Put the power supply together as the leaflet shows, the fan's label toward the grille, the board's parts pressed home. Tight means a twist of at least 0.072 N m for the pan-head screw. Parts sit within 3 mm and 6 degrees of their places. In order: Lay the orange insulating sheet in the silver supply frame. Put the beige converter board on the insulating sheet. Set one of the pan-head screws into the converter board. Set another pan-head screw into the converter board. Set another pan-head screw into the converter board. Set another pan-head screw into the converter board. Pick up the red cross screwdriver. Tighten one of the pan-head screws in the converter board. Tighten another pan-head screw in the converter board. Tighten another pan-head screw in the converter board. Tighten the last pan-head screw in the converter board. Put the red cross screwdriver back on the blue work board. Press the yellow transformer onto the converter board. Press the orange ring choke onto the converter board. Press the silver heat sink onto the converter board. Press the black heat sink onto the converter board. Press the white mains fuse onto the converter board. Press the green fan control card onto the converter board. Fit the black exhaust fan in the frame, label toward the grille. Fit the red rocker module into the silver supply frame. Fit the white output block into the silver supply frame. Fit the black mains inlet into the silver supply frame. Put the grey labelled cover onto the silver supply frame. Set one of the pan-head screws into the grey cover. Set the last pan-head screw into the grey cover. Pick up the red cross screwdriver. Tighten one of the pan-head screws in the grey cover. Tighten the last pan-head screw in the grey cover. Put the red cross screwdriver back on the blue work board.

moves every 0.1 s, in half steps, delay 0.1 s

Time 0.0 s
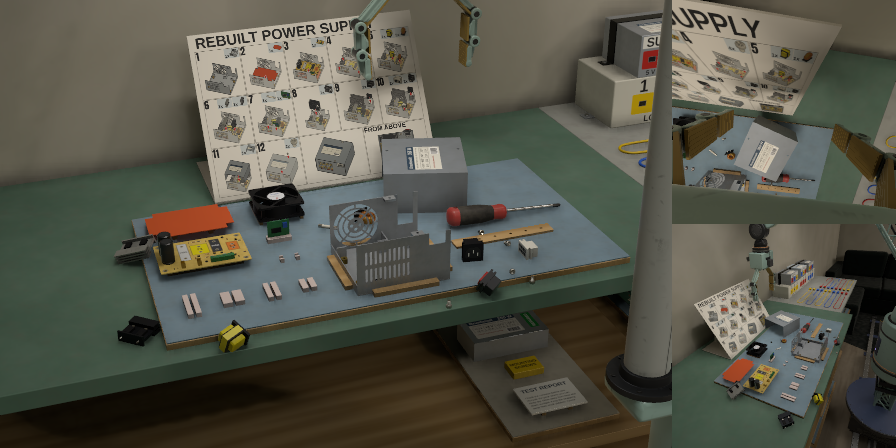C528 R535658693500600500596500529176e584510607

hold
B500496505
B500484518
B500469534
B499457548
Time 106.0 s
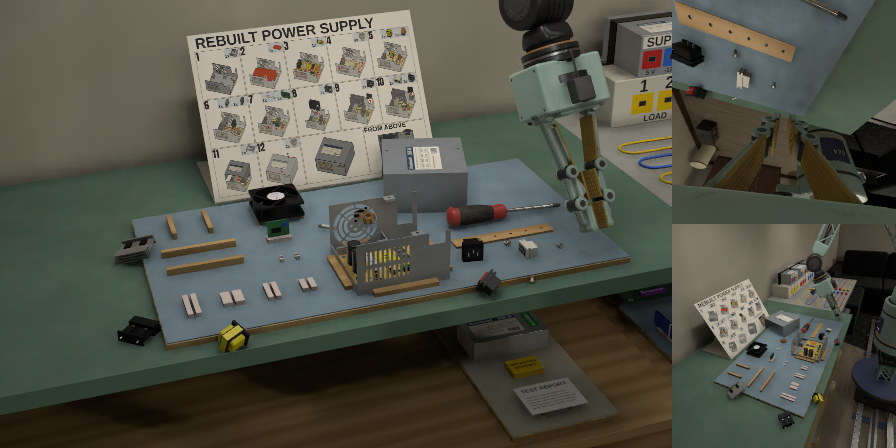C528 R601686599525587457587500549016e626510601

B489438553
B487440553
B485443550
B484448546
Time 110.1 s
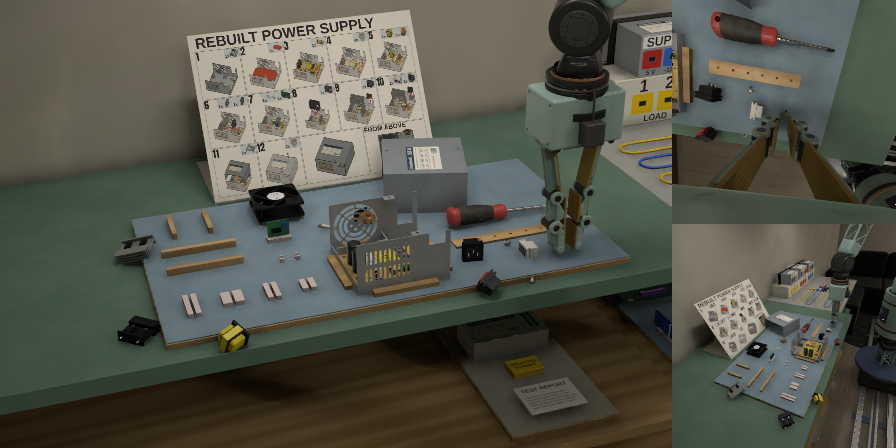C528 R587696603500600500595500531016e650513584

R500508500
hold
hold
R500502500
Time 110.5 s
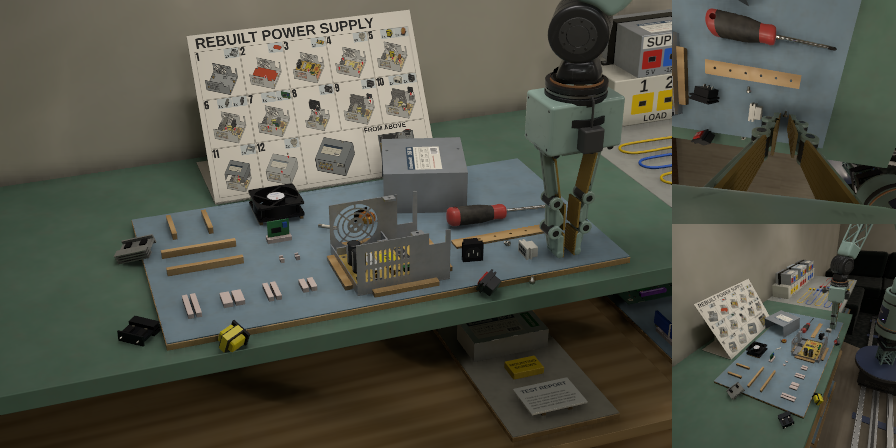C528 R587697603500600500595500531016e649514584

R500502500500500500491
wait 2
R500500500
hold
R500500500500500500497
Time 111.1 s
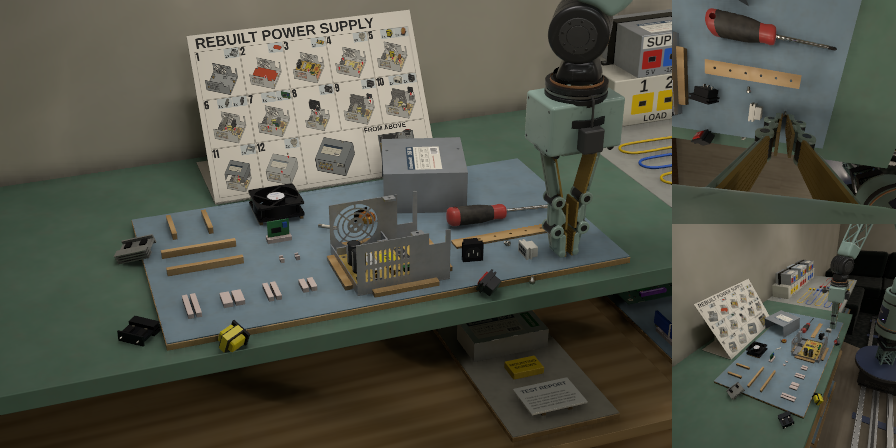C528 R587697603500600500595500531008e649514584

hold
hold
R500496500
R499490503497502499500
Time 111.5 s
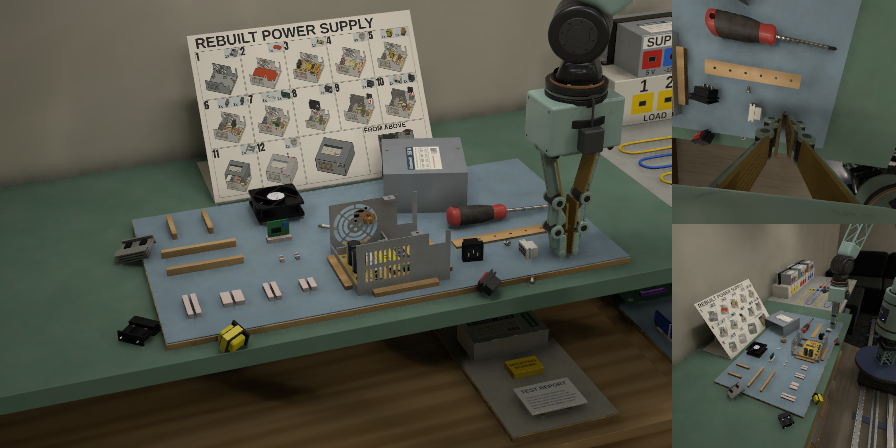C528 R587697603500600500595500531007e649514584

R494482510488508495500
R488478519475514493500
R476480530461522492500
R469482538452528493500
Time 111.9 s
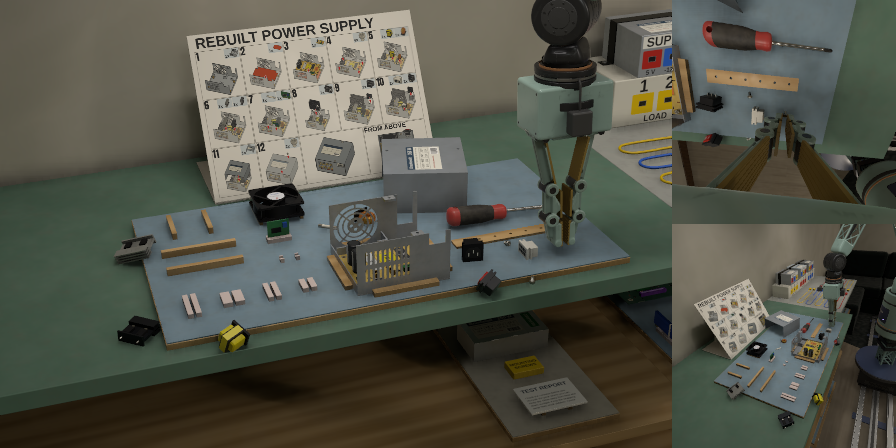C528 R584692607504599484598500521007e649516593

R461488545446530494500
R462490547443530498500
R461494550444532502500
R462496547444532507500
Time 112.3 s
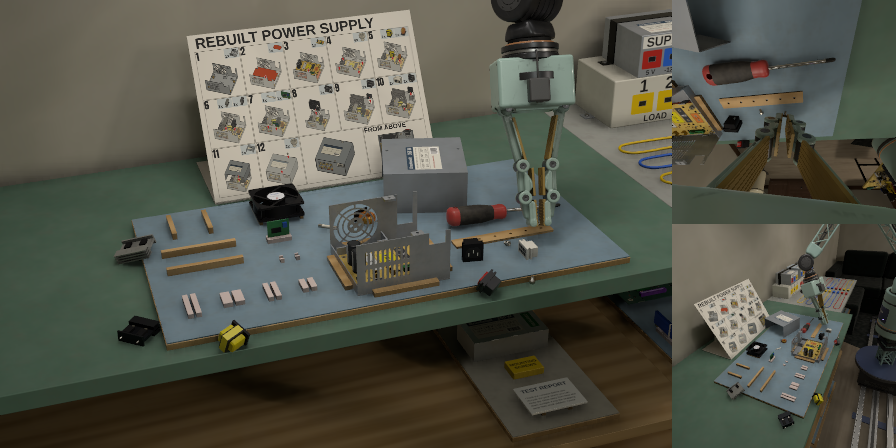C528 R576690616500585448600499498007e645531618

R465504543447532507500
R471510537450528510500
R482514524466520510500
R492516514481512506500
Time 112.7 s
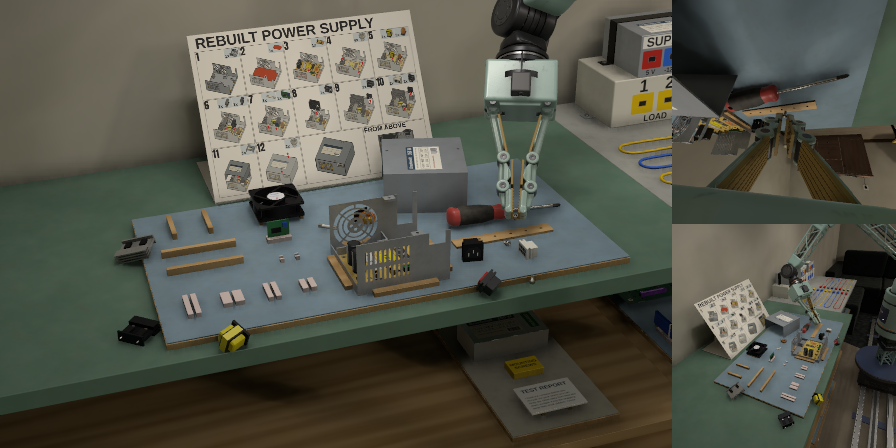C528 R570692624485565425598499480007e644548639

R497510502
hold
hold
hold
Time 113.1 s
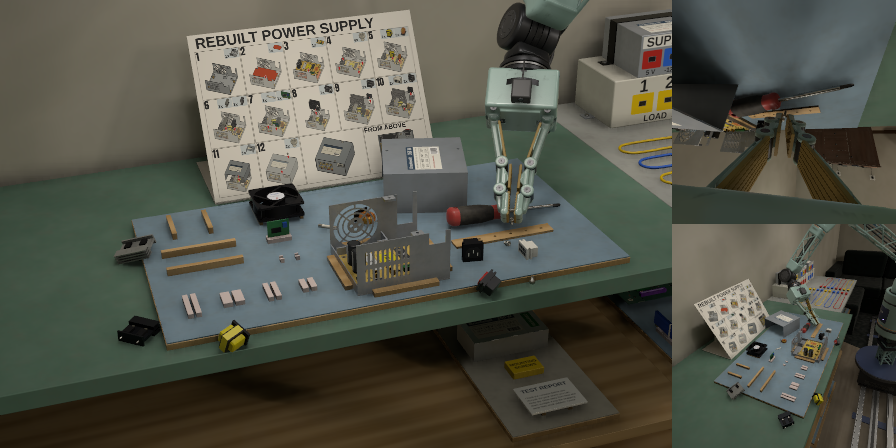C528 R570693624483562423598500478007e644551641

hold
hold
hold
R498500488505500502500
R495502475508500502500
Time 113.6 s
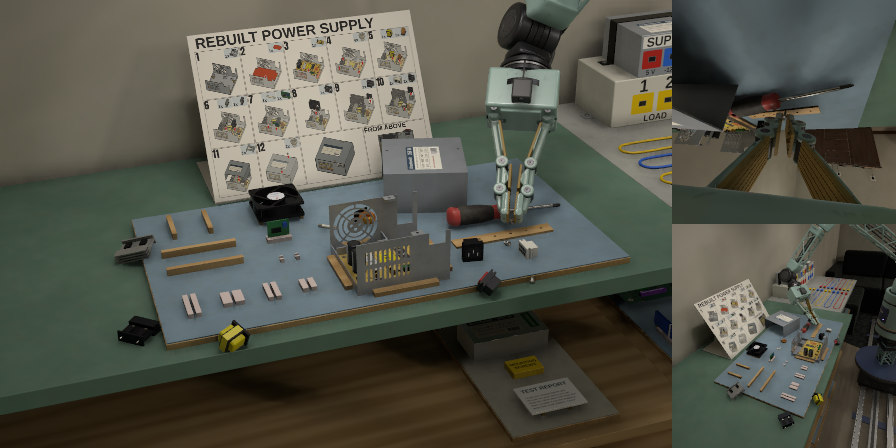C528 R570693624482562424597501478007e644550640

R496502472507500501500
R497506483
R497504490
R499504494
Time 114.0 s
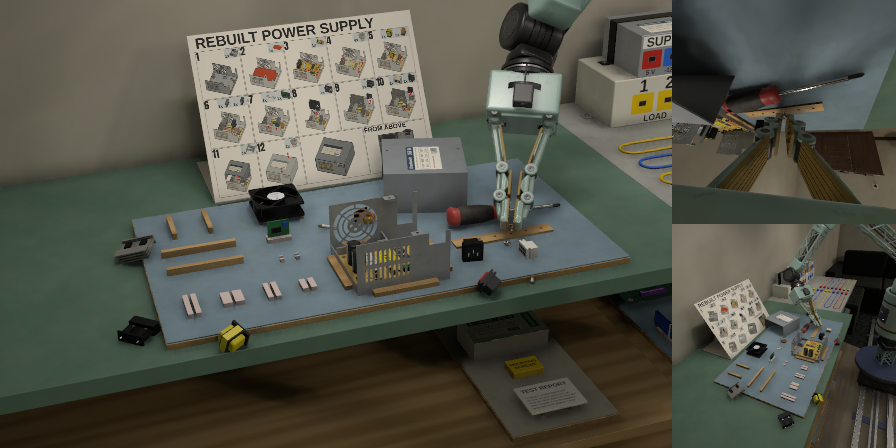C528 R569694619482565426597502478007e643547636

R499504494
hold
R499502498494500501500
R501502502488500502500
